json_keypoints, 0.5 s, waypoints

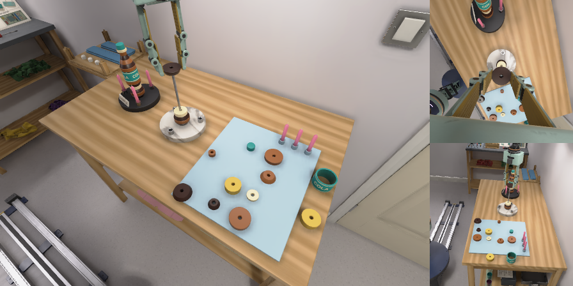R 771 127 261, 0 0 -100, 87 -50 0, 55. Camera 365 -294 567, 53 36 -76, 53 -85 -3
{"arm": {"points": [771.6, 126.8, 381.5, 738.9, 145.5, 261.5, 804.1, 107.8, 261.5]}}

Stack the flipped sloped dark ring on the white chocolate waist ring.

{"arm": {"points": [771.3, 127.0, 287.3, 740.8, 144.4, 167.2, 802.0, 109.0, 167.4]}}
